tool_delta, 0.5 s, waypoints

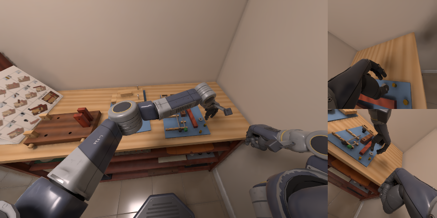R 363 441 223, 0 100 -1, -9 1 100, 0, tips 21 44 80, 17 48 124, 6 44 75, -10 40 66, -22 38 59. L 252 472 400, -1 100 0, -78 -1 -63, 21, tips 15 -29 124, 24 -65 126, 6 -65 125, -10 -40 66, -22 -39 59. Base. Camera 573, 0 72 70, 100 0 0

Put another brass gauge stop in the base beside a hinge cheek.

R500500500500500500500t500499500i500500500m500500499r500499500l500500500 L499500574501500508501t500500500i500500500m500500500r500500500l500500500 B500500500
